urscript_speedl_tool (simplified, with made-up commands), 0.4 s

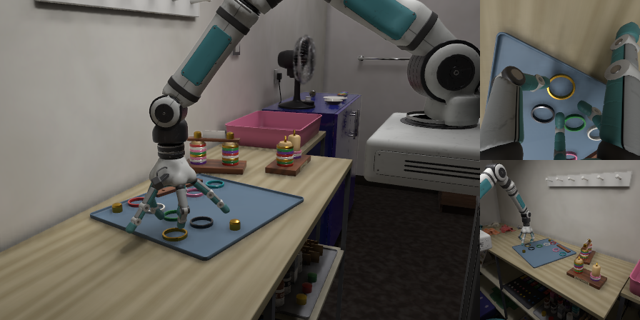R -150 396 922, 2 100 -1, -45 1 89, 62, tips 0 -39 141, 111 -36 131, 23 32 141, -23 31 141, -112 -36 129. Base. Camera 443, 0 27 96, 100 0 0

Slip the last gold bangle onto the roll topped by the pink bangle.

speedl(in_tool([0.002, -0.001, 0.017, 0.00, 0.00, 0.00]), a=5)
rq_move(156)
set_thumb([0.000, 0.000, 0.000])
set_index([0.000, 0.000, 0.000])
set_middle([0.000, 0.000, 0.000])
set_ring([0.000, 0.000, 0.000])
set_little([0.000, 0.000, 0.000])
set_base([0.000, 0.000, 0.000])
